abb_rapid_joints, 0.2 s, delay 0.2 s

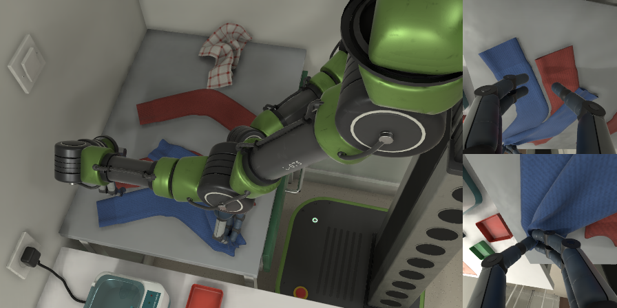R joints -50 -1 86 43 -37 134, 335 200 168, 0 33 -94, -26 -91 -32, 0, tips 0 -16 144, 12 -3 145, -12 -2 145. L joints -1 30 55 43 -86 91, 627 132 199, -6 -5 -100, 5 -100 5, 36, tips 0 28 146, 12 -26 146, -12 -26 146. Torso joints 717. Base. Camera 139 614 1277, 19 -48 -85, -96 -26 -7
T_ROB_R: MoveAbsJ [-50.2,-1.3,86.3,42.5,-37.3,134.3], vmax, fine, tool0;
T_ROB_R: g_MoveTo 0.0;
T_ROB_R: Set_thumb [0.0,-15.5,143.7];
T_ROB_R: Set_index [11.5,-3.1,144.6];
T_ROB_R: Set_middle [-11.5,-2.2,144.9];
T_ROB_L: MoveAbsJ [-0.7,29.7,54.6,42.9,-86.0,91.1], vmax, fine, tool0;
T_ROB_L: g_MoveTo 36.0;
T_ROB_L: Set_thumb [0.0,27.5,145.6];
T_ROB_L: Set_index [11.5,-25.6,146.3];
T_ROB_L: Set_middle [-11.5,-25.5,146.3];
Set_torso [717.3];
Set_base [0.0,0.0,0.0];

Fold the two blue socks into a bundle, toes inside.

T_ROB_R: MoveAbsJ [-49.0,-2.2,86.2,49.0,-35.8,128.5], vmax, fine, tool0;
T_ROB_R: Set_thumb [0.0,-4.3,139.4];
T_ROB_R: Set_index [11.5,-10.3,141.0];
T_ROB_R: Set_middle [-11.5,-10.4,140.4];
T_ROB_L: MoveAbsJ [-13.1,26.5,59.1,40.6,-89.4,85.1], vmax, fine, tool0;
T_ROB_L: g_MoveTo 38.0;
T_ROB_L: Set_thumb [0.0,28.3,145.5];
T_ROB_L: Set_index [11.5,-27.1,146.3];
T_ROB_L: Set_middle [-11.5,-27.0,146.2];
Set_base [0.1,0.0,0.0];
